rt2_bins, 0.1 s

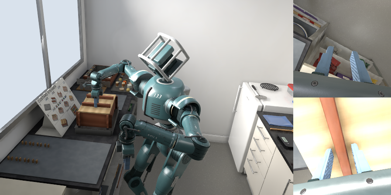R 276 -432 992, 1 -1 -100, -58 -81 1, 37. L 448 302 1087, 0 0 -100, 37 93 0, 34. Base. Camera 888 1045 1838, -52 -73 -44, -83 55 6

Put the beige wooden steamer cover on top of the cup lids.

0 128 128 142 128 128 128 170 128 128 128 128 128 128 175 128 128 128
